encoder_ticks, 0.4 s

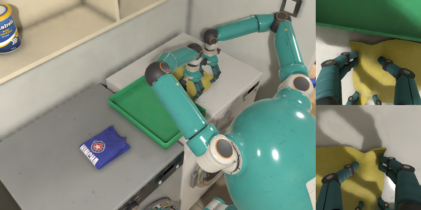R joints 139 72 -102 107 109 -80 -131, 500 -194 20, -2 -4 -100, -98 -17 3, 45, tips 0 -31 145, 12 32 147, -12 31 147. L joints 146 35 -103 91 -60 71 87, 474 -50 19, -1 0 -100, 98 18 -1, 45, tips 0 31 145, 12 -31 146, -12 -31 146. Torso joints 336. Base. Camera -213 726 1003, 53 -44 -72, -65 -76 -1
3624,2865,884,3266,3290,1142,556,45,0,-31,145,12,32,147,-12,31,147,3711,2446,874,3079,1362,2858,3036,45,0,31,145,12,-31,146,-12,-31,146,336,0,0,2048

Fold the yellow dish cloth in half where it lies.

3620,2862,882,3262,3290,1143,554,22,0,-17,142,12,20,144,-12,20,145,3708,2445,872,3078,1362,2858,3035,18,0,15,141,12,-18,144,-12,-18,144,336,0,0,2048
